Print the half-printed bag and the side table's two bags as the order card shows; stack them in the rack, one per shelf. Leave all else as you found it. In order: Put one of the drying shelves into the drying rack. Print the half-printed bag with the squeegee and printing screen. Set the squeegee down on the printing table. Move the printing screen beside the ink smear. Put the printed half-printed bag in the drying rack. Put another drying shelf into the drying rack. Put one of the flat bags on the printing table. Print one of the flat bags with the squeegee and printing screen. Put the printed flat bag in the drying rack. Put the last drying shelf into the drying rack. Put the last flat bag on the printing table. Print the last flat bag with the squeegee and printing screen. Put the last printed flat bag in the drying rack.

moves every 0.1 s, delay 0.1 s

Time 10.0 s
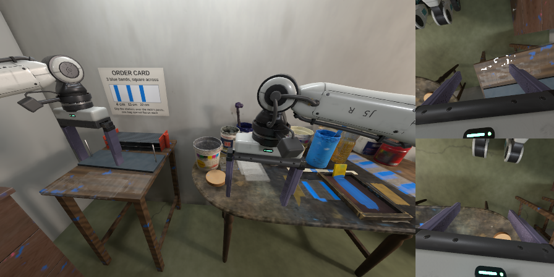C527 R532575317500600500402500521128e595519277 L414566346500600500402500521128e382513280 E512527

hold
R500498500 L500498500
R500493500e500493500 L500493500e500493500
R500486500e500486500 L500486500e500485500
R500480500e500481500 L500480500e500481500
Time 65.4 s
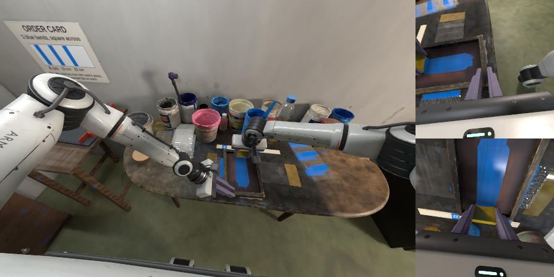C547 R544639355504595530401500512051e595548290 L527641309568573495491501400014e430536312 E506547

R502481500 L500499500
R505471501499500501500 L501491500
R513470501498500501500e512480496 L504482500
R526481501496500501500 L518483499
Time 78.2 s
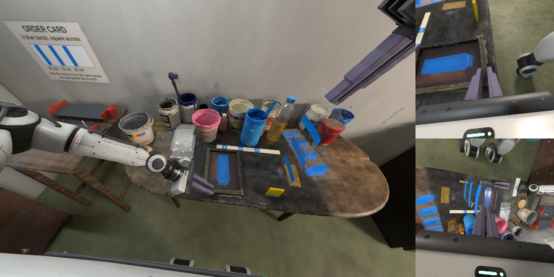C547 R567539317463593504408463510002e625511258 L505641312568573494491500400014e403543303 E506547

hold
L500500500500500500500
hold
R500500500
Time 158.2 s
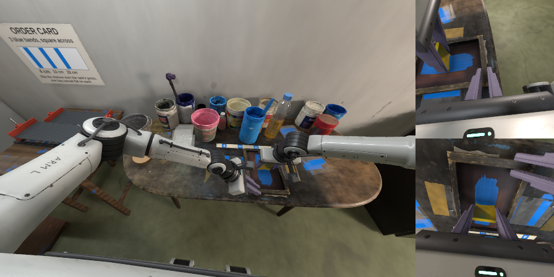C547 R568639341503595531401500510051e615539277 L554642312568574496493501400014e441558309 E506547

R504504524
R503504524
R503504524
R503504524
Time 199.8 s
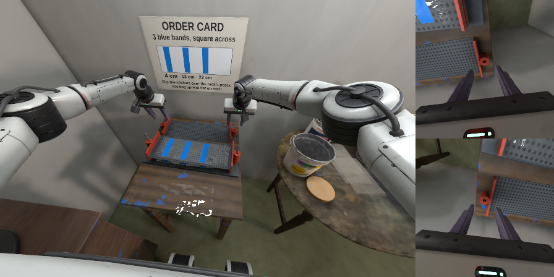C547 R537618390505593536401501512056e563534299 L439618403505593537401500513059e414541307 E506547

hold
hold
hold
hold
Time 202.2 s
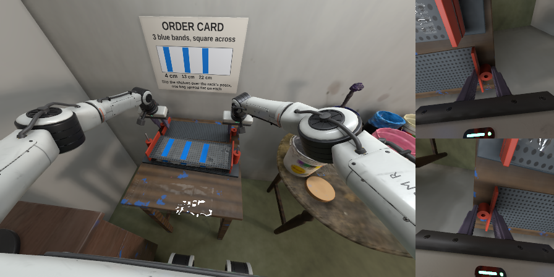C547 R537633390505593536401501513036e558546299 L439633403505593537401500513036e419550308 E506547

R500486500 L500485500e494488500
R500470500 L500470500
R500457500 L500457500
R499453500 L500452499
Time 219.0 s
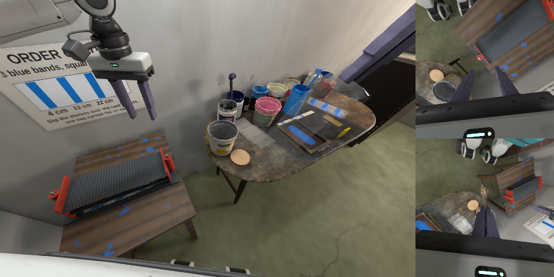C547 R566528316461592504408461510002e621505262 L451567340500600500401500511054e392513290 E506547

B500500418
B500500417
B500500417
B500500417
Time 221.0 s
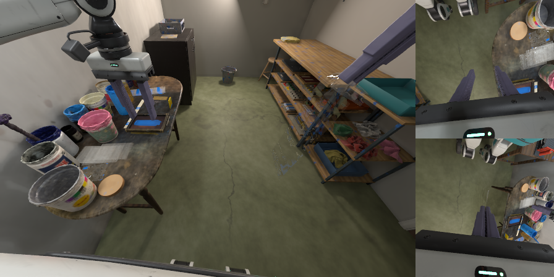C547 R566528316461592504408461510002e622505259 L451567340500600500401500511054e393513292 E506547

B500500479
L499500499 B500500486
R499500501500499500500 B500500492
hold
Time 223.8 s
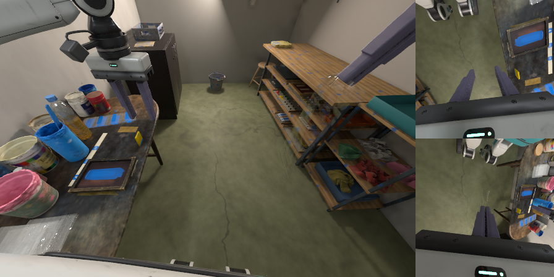C547 R565528317461592504408461509002e622505254 L451567340500600500401500511054e393513289 E506547

B572500500
B571500500
B570500500
B569500500
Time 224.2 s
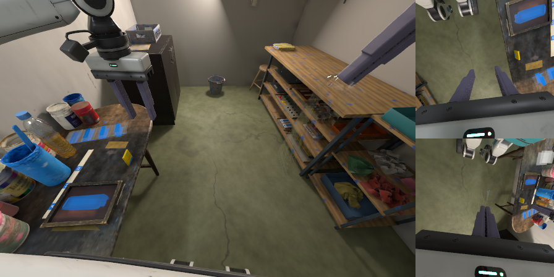C547 R565528317461592504408461509002e622505254 L451567340500600500401500511054e393513289 E506547

B568500500
B566500501
B563500501
B559500500
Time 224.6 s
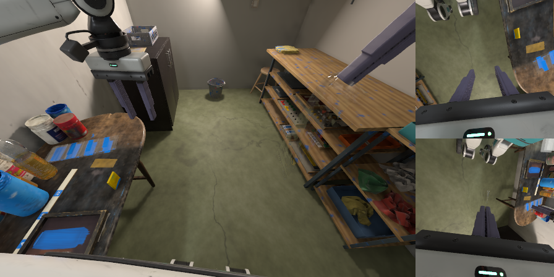C547 R565528317461592504408461509002e622505254 L451567340500600500401500511054e393513289 E506547

B556500500
B552500500
B548500500
B544500500
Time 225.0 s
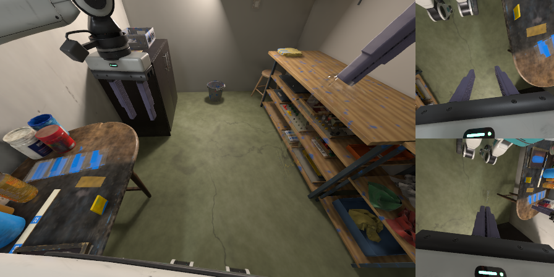C547 R565528317461592504408461510002e622505255 L451567340500600500401500511054e393513290 E506547

B539500500
B534500500
B529500500
B523500500
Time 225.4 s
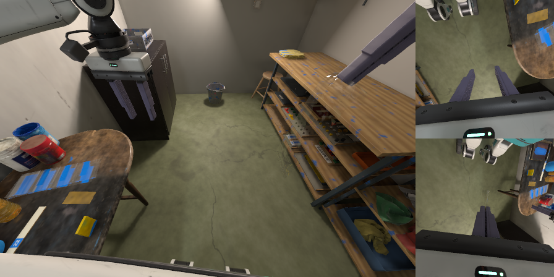C547 R565528317461592504408461509002e622505256 L451567340500600500401500511054e393513291 E506547

B517500500
B512500500
B506500500
B502500501
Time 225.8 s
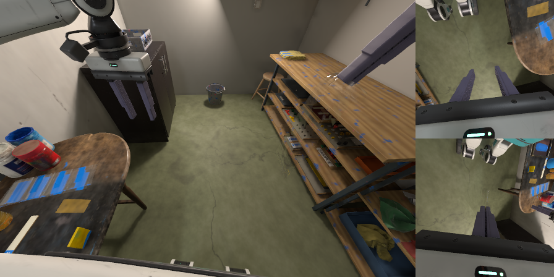C547 R565528317461592504408461509002e622505258 L451567340500600500401500511054e394513293 E506547

B500500505
B500500512
B500500519
B500500525
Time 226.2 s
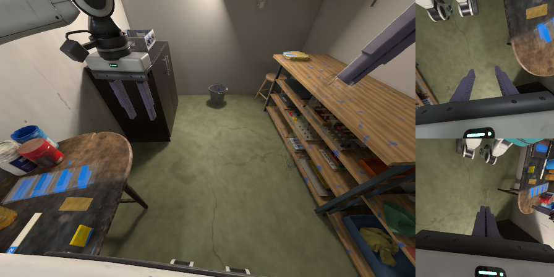C547 R565528317461592504408461509002e622505258 L451567340500600500401500511054e394513293 E506547

R499500500 L499500500 B500500530
B500500536
B500500542
B500500547
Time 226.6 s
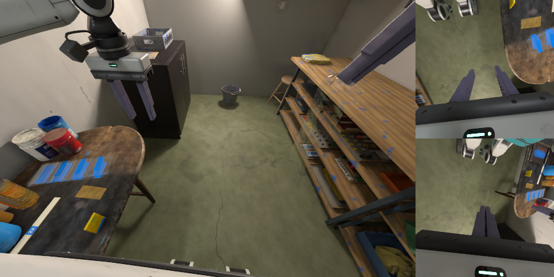C547 R565528317461592504408461509002e622505258 L451567340500600500401500511054e393513293 E506547

L499500499 B500500552
R499500501 B500500557
B500500561
B500500565
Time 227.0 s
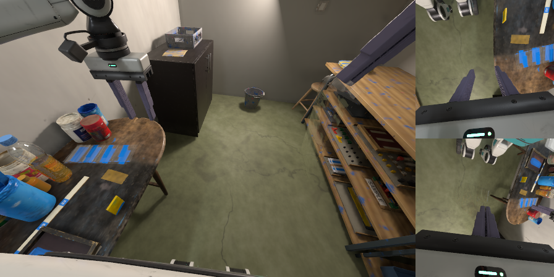C547 R565528317461592504408461510002e623505255 L450567340500600500401500511054e395513295 E506547

B500500569
B500500572
B500500575
B500500578
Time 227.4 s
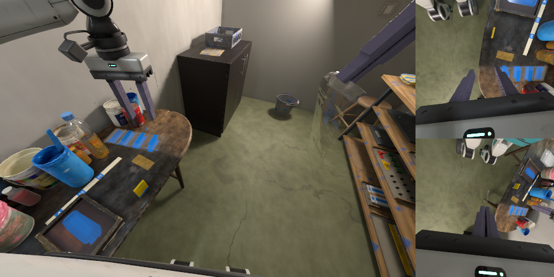C547 R565528317461592504408461510002e622505259 L450567340500600500401500511054e393513293 E506547

B500500580
B500500581
B500500582
B500500583
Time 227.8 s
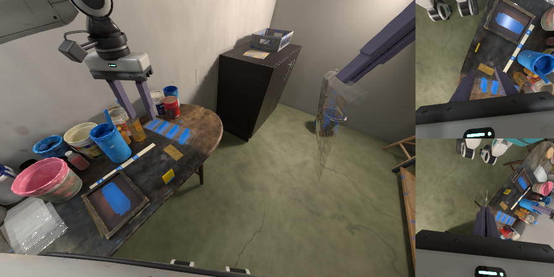C547 R565528317461592503408461510002e623505255 L450567340500600500401500511054e396513296 E506547

B500500583
L499500500 B500500582
B500500581
B500500580
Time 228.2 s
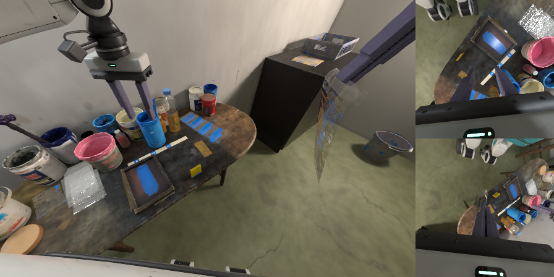C547 R565528317461592503408461510002e622505259 L450567340500600500401500511054e393513293 E506547

B500500579
B500500577
B500500574
B500500571
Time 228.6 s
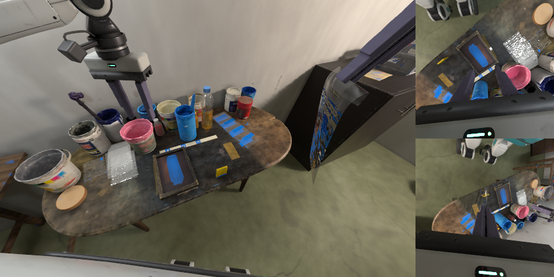C547 R565528317461592503408461510002e622505259 L450567340500600500401500511054e393513293 E506547

L501500500 B500500567
B500500563
B500500559
B500500555
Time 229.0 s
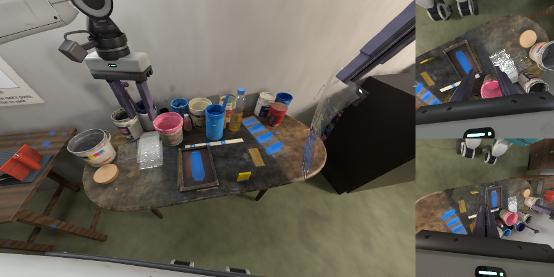C547 R565528317461592504408461510002e623505256 L450567340500600500401500511054e395513295 E506547

B500500550
B500500544
R501500499 B500500539
L501500500 B500500533
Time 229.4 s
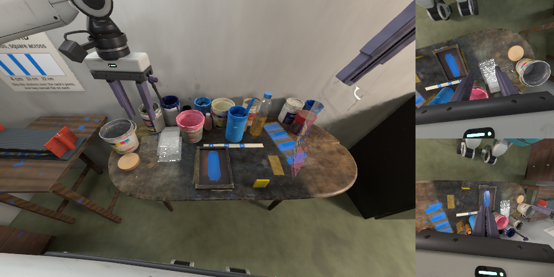C547 R565528317461592504408461510002e622505258 L450567340500600500401500511054e393513293 E506547

B500500527
B500500522
B500500516
R501500500 L501500500 B500500509
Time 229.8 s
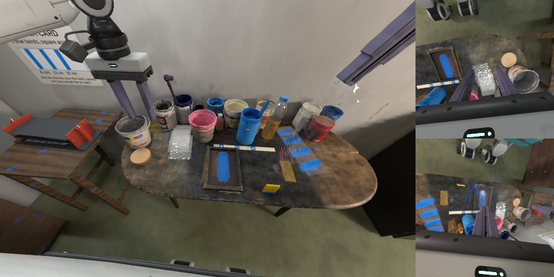C547 R565528317461592504408461510002e622505257 L451567340500600500401500511054e394513293 E506547

hold
hold
hold
hold
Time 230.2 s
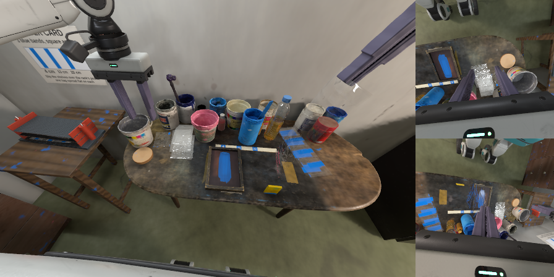C547 R565528317461592504408461510002e622505258 L451567340500600500401500511054e393513293 E506547

hold
hold
hold
hold
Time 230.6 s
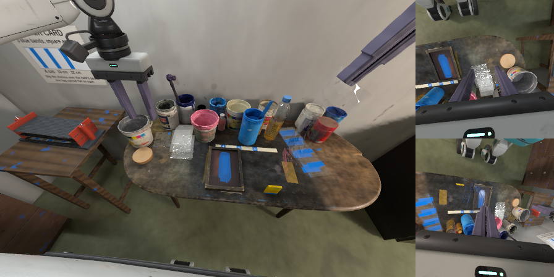C547 R565528317461592504408461510002e622505258 L451567340500600500401500511054e394513293 E506547

L508508496497494498500
L516516492495487496497
L520520491494485495500
L521519490494485494500
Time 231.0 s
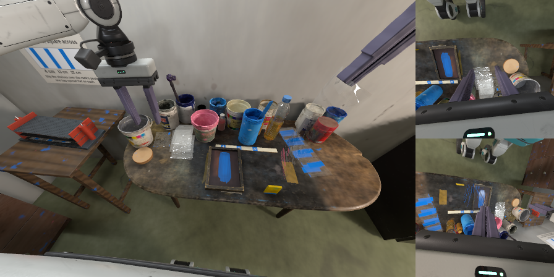C547 R565528317461592504408461510002e622505258 L455572338504600495400504498054e394514294 E506547

L520519490493485494500
L520519490493484494500
L520519491494484494500
L521519491494485494500
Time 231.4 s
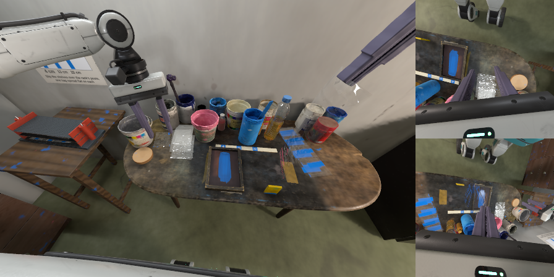C547 R565528317461592504408461510002e622505258 L466582333516598487405512470051e395520296 E506547

L521519491493485494500e499508501
L520519491493485494496
L520519491494485494500
L520518491494484495495
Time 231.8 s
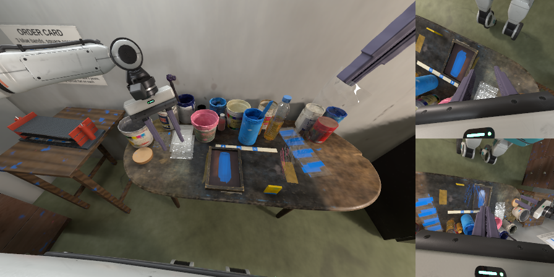C547 R565528317461592504408461510002e622505258 L474589329527595482415515450051e395523297 E506547

L520518491493484495500
L521519492494485494500
L521519492494485494500
L520518492494484494500
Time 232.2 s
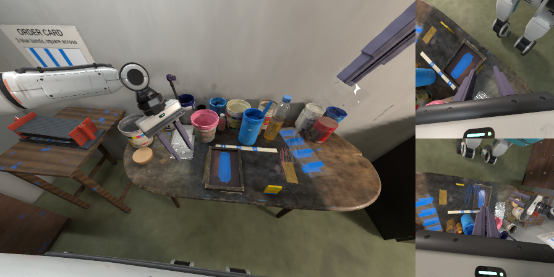C547 R565528317461592504408461510002e622505258 L483598325539590481430515430046e394529297 E506547

L520518492494484494500
L520518493493485494497
L520518493493485494500e501509501
L520518493494484494496
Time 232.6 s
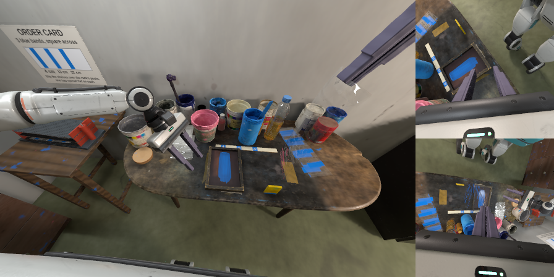C547 R565528317461592504408461510002e622505258 L493607321552584483453511412046e394535297 E506547

L520518493494484495500
L520519493494485495500
L520523493494485494500
L519528494494485494500
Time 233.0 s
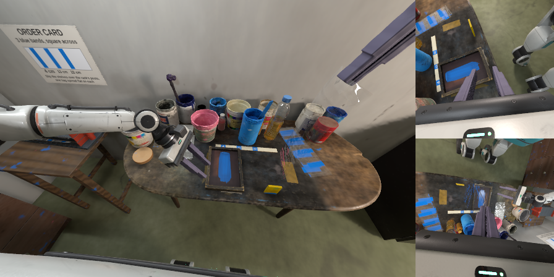C547 R565528317461592504408461510002e622505258 L502616318562578489476505403042e394541297 E506547

L516534495495487495500
L512538496496491497497
L506533498498495498500
L501524499e505510501
